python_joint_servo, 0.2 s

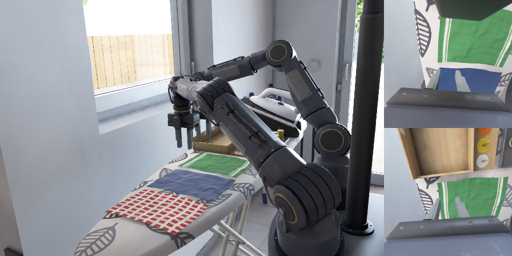R joints -1 35 1 71 -21 75 -81, 557 -256 1014, 0 0 -100, -100 3 0, 36. L joints -33 68 11 35 -26 90 -51, 563 -119 1015, 0 0 -100, -100 4 0, 36. Torso joints 511. Base. Camera -66 877 1399, 49 -83 -26, -86 -50 -5
right.servo_j([-0.015, 0.618, 0.010, 1.247, -0.369, 1.301, -1.416])
right.gripper.move(0.036)
left.servo_j([-0.570, 1.191, 0.198, 0.611, -0.462, 1.577, -0.891])
left.gripper.move(0.036)
torso.move(0.511)
base.move(0.000, 0.000, 0.000)

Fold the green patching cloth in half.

right.servo_j([0.021, 0.674, -0.002, 1.258, -0.380, 1.223, -1.423])
left.servo_j([-0.562, 1.277, 0.194, 0.562, -0.466, 1.535, -0.907])
